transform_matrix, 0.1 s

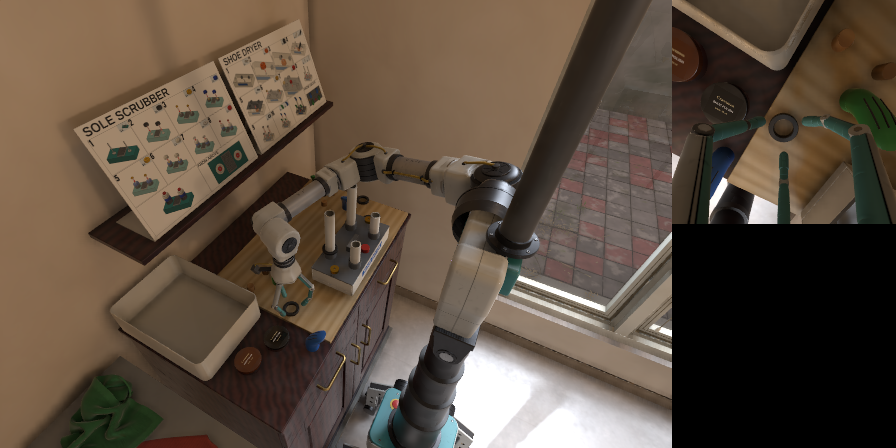R 469 31 45, 0 0 -100, 0 -100 0, 63, tips 0 -38 199, 33 19 200, -33 19 199. Base. Camera 44 551 1019, 33 -64 -69, -89 -46 0
matrix: 1.000 0.003 0.002 0.469 0.003 -1.000 0.001 0.031 0.002 -0.001 -1.000 0.045; gripper: 0.063; thumb: 0.000 -0.038 0.199; index: 0.033 0.019 0.200; middle: -0.033 0.019 0.199
base: 0.000 0.000 0.000

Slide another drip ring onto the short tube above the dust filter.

matrix: 1.000 0.003 0.004 0.469 0.003 -1.000 0.003 0.031 0.004 -0.003 -1.000 0.027; gripper: 0.056; thumb: 0.000 -0.033 0.199; index: 0.027 0.016 0.200; middle: -0.029 0.016 0.199
